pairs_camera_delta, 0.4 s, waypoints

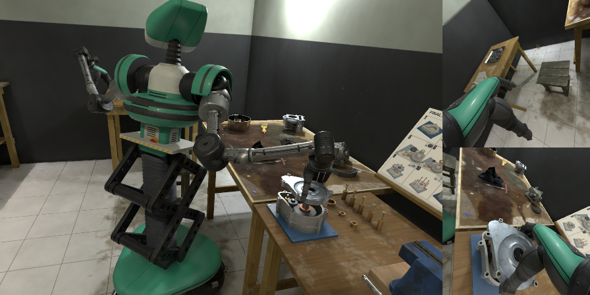R 275 134 882, -11 90 42, 43 -34 84, 96, tips 15 -20 119, 21 113 118, 4 114 123, -13 112 119, -28 107 101. L -706 -360 1639, -6 92 39, -50 32 -81, 96, tips 15 12 123, 21 -106 124, 4 -106 125, -13 -107 122, -28 -104 102. Base. Camera 581, 6 -92 -39

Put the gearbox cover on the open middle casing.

R: position x=-2 y=+2 z=+3 rotation rx=-0.1 ry=+0.4 rz=+0.2 thumb thumb_x=-5 thumb_y=+23 thumb_z=+5 index index_x=+2 index_y=-4 index_z=+1 middle middle_x=+0 middle_y=-24 middle_z=+3 ring ring_x=+0 ring_y=-11 ring_z=+3 little little_x=+0 little_y=+1 little_z=+0 | L: position x=+0 y=+0 z=+0 | base forward=+0 left=+0 turn_left=+0.0
